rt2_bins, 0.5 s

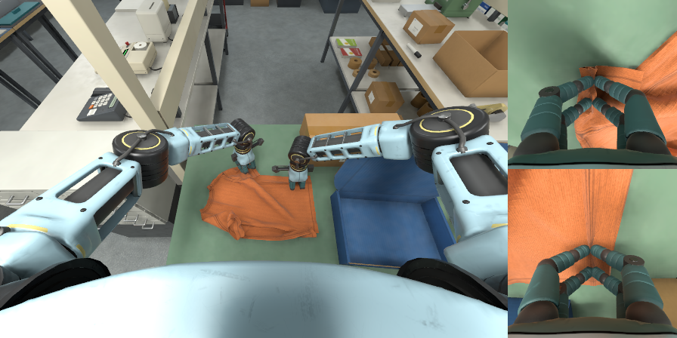R 447 -168 19, 0 -11 -99, 100 0 0, 0, tips 18 -10 128, 19 5 128, -19 4 127, -19 -5 128. L 520 38 17, 0 0 -100, -82 -57 0, 0, tips 18 9 129, 19 -6 127, -19 -8 128, -19 8 128. Base. Head 0 60. Camera 122 -1 697, 49 0 -87, 0 -100 0

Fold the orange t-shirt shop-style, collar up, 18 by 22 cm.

0 130 127 138 122 127 128 255 128 128 128 128 128 128 128 128 128 128 128 128 130 131 139 130 128 128 255 128 128 128 128 128 128 128 128 128 128 128 128 128 128 128 128 128
